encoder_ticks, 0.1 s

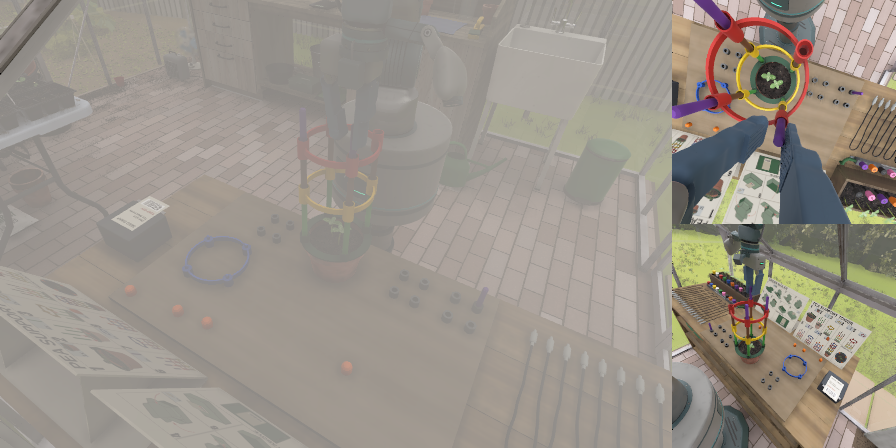R joints -28 9 106 0 65 15, 438 217 1221, -1 0 -100, -23 97 0, 21. Torso joints 276. Base. Camera 885 570 1533, -57 -49 -66, -68 73 4
1728,2156,3255,2046,2784,2220,21,276,0,0,2048

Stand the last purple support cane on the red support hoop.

1726,2150,3242,2047,2802,2223,21,276,0,0,2048
